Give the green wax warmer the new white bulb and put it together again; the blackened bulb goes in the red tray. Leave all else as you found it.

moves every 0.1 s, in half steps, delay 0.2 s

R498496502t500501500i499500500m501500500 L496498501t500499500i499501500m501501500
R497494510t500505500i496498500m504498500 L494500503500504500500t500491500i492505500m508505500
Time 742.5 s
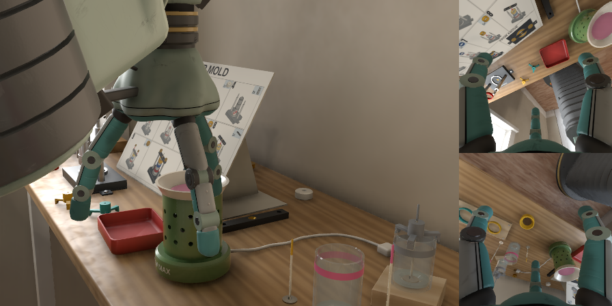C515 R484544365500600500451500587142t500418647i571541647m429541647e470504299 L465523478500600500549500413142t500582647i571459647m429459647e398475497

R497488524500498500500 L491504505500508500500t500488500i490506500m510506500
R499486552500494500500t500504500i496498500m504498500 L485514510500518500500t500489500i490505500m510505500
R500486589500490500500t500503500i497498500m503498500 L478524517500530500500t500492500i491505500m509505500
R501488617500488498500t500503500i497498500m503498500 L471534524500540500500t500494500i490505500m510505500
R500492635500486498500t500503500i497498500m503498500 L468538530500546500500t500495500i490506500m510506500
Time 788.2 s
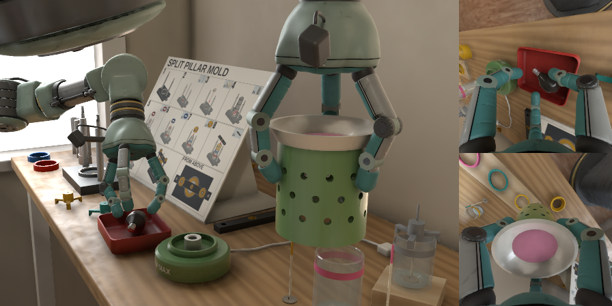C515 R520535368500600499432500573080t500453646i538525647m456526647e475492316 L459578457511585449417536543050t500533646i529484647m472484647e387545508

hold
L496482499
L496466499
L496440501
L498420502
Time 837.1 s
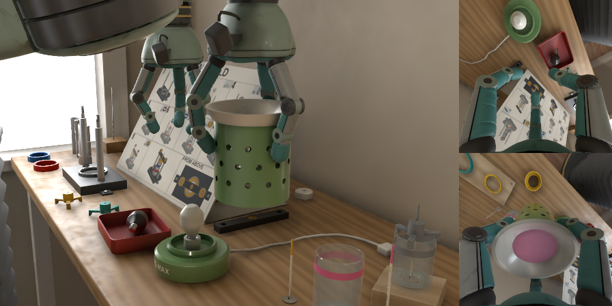C515 R502535398500600500439500579080t500453647i538525647m457527646e477493336 L476542459501600500411501454049t500533646i528484646m472484646e425472512

R432506618500492500500 L455498627500470500500
R437522611500492500500 L455498623502470500500
R445536598502492500500 L459498614502472500500
R461544567502492500500 L466498590502478500500
R477542537 L475498563500484500500
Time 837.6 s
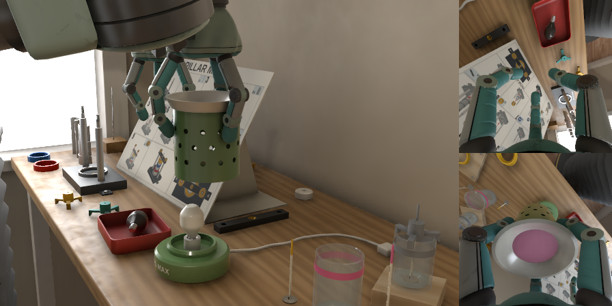C515 R488537422500600499434501575080t500453647i538525647m456527646e481495356 L467542485501600500423500436049t500533646i528484646m472484646e410474529

R488528513 L487498535
L494496513
hold
R498496498
hold
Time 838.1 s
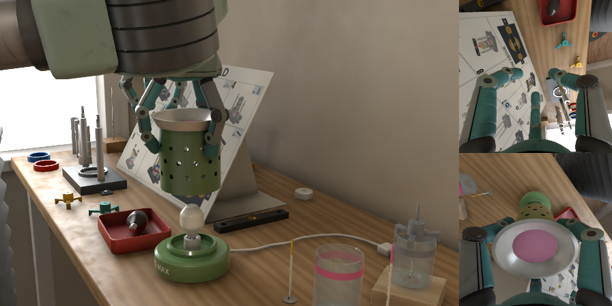C515 R484544429500600500432500573080t500453647i538525647m457527646e482500360 L463542496501600500429500430049t500533646i528484646m472484646e404475534

hold
hold
hold
R499496494 L499498494
hold
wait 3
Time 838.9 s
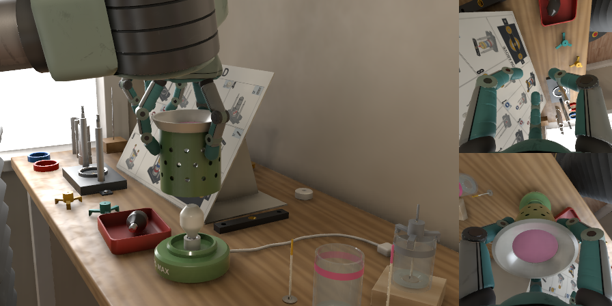C515 R485544428500600500432500573080t500453647i538525647m457527646e482500360 L464542496501600500429500430049t500533646i528484646m472484646e404475534

R498508498
R498526498
R498556498e504550499 L498496498
R498580498e504566499
R498588498e504572499
R498582498
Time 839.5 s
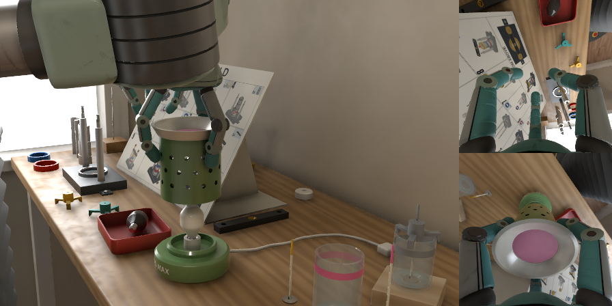C515 R485550428500600500432500573080t500453647i538525647m457527646e483506359 L464542496501600500429500430049t500533646i528484646m472484646e404475534

R498562500
R498546498
R496534499
R498524498
R498516500
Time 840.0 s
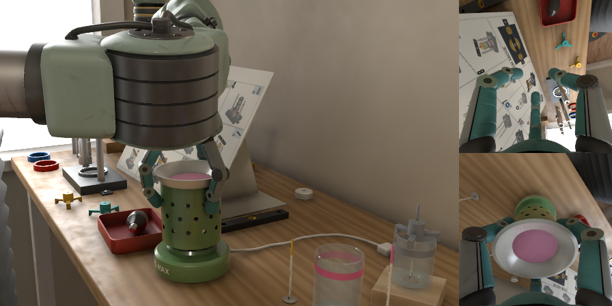C515 R485565428500600500432500573080t500453647i538525647m457527646e483516359 L464542496501600500429500430049t500533646i528484646m472484646e404475534

hold
hold
R496500497
hold
hold
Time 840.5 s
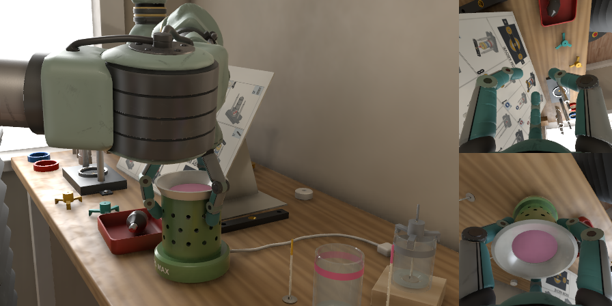C515 R485568428500600500432500573080t500453647i538525647m456527646e482518359 L464542496501600500429500430049t500533646i528484646m472484646e404475534

R500496498
hold
hold
hold
R498496498
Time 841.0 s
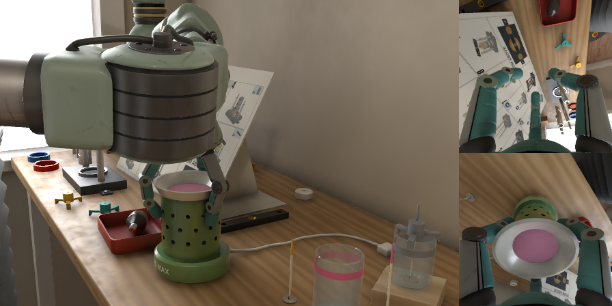C515 R485568428500600500432500573080t500453647i538525647m457527646e482518359 L464542496501600500429500430049t500533646i528484646m472484646e404475534

R498496498500500500500
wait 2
Rt499511498i477490494m526488494
R496498499t500503499i493498499m508497499
Rt500499500i501501500m499500500
Rt500498500i502502500m498501500
Rt500497500i502502500m498502500
R498498498t500496500i504503500m497502500
Rt500487500i512506500m489506500
Rt500480500i519509500m483509500
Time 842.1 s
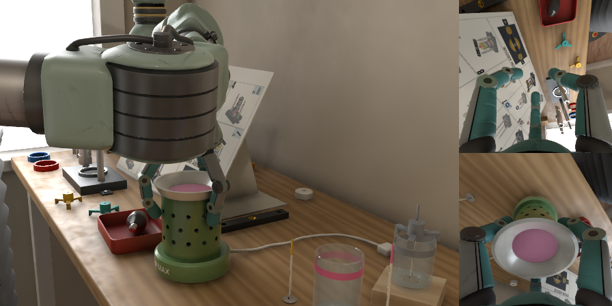C515 R485568428500600500432500573086t500450646i541526647m454528646e482518359 L464542496501600500429500430049t500533646i528484646m472484646e404475534

Rt500482500i518508500
Rm493504500
Rt500496500
hold
Rm500499500
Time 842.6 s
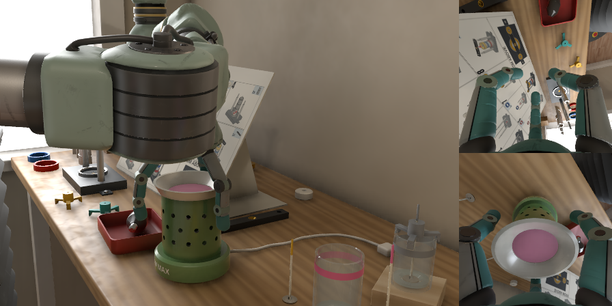C515 R485568428500600500432500573128t500428647i562536647m438537647e482518359 L464542496501600500429500430049t500533646i528484646m472484646e404475534

hold
R498494500
R498486500
R498468500
R498438498
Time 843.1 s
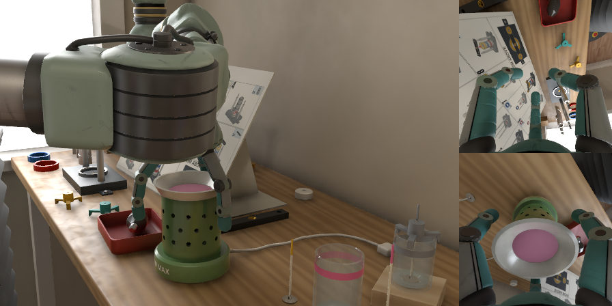C515 R485568428500600500432500573128t500428647i562536647m438536647e483517359 L464542496501600500429500430049t500533646i528484646m472484646e404475534

R496408497
R496384497
R490374497
R475376491
R454386484
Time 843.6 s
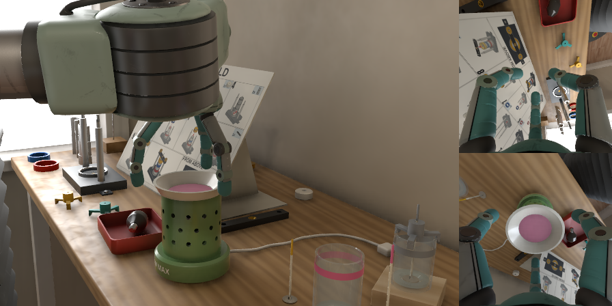C515 R485550428500600500432500573128t500428647i562536647m438536647e482505359 L464542496501600500429500430049t500533646i528484646m472484646e404475534

R428408476
R415432471
R423456474
R442474480
R467486488
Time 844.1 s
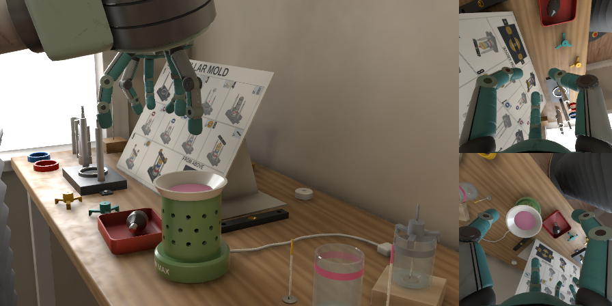C515 R471532424500600500432500573128t500428647i562536647m438536647e481493358 L463542496501600500429500430049t500533646i528484646m472484646e404475534

R485494494
hold
hold
hold
hold
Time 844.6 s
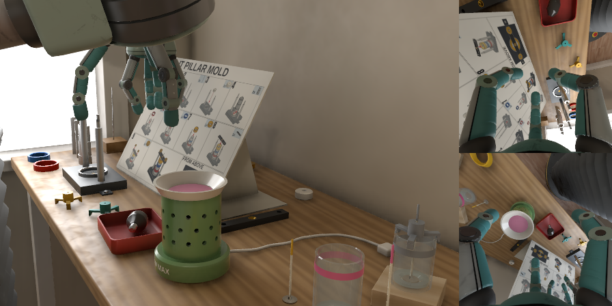C515 R468531423500600500432500573128t500428647i562536647m438536647e481493357 L464542496501600500429500430049t500533646i528484646m472484646e404475534

hold
hold
hold
hold
hold
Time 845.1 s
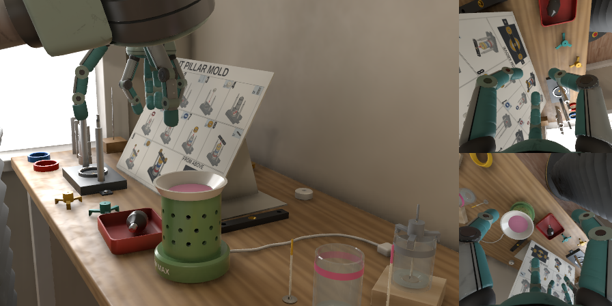C515 R468531423500600500432500573128t500428647i562536647m438536647e481493357 L464542496501600500429500430049t500533646i528484646m472484646e404475534

done
